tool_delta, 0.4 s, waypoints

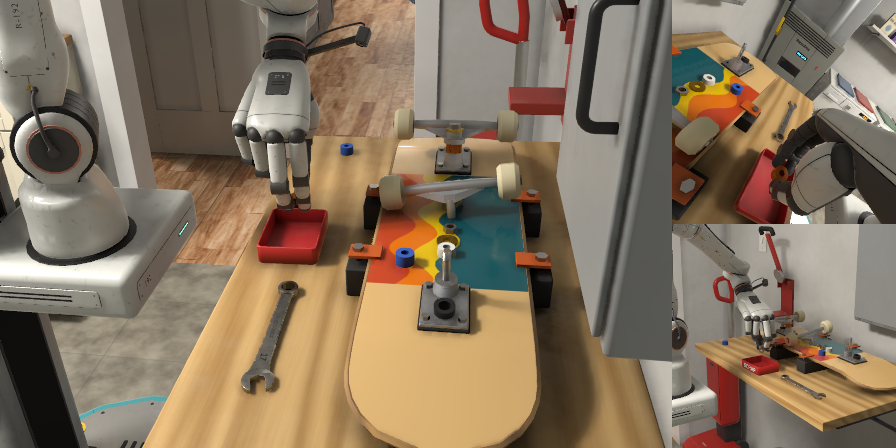R -77 488 946, 1 100 -2, -15 -2 -99, 16, tips 22 47 176, 34 85 178, 9 85 177, -15 61 79, -31 60 72. Base. Camera 573, -2 50 87, 100 4 0

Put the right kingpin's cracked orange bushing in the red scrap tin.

R497498510502498500486t500509498i499495498m500497498r500501500l501500500 B500500500
